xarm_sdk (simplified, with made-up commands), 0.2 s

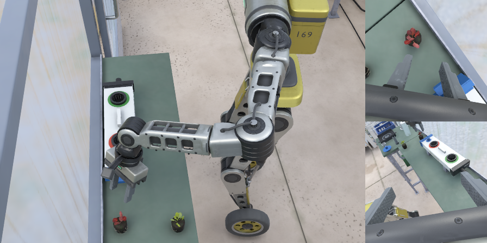R 319 -99 1195, 18 86 -48, 97 -24 -6, 110. L 434 528 971, 21 24 -95, 76 -65 0, 47. Base. Camera 241 1088 1971, 3 -63 -78, -100 -5 0
right.set_servo_cartesian([318.6, -99.1, 1195.2, -173.5, -60.8, 70.4])
right.set_gripper_position(850)
left.set_servo_cartesian([434.1, 528.2, 971.0, 179.9, -18.6, 49.3])
left.set_gripper_position(360)
base.move(0.0, 0.0, 0.0)

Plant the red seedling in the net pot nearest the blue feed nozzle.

right.set_servo_cartesian([318.7, -99.2, 1195.1, -173.5, -60.8, 70.4])
left.set_servo_cartesian([427.7, 559.0, 962.1, 180.3, -17.5, 49.2])
base.move(-0.1, 0.2, 0.0)
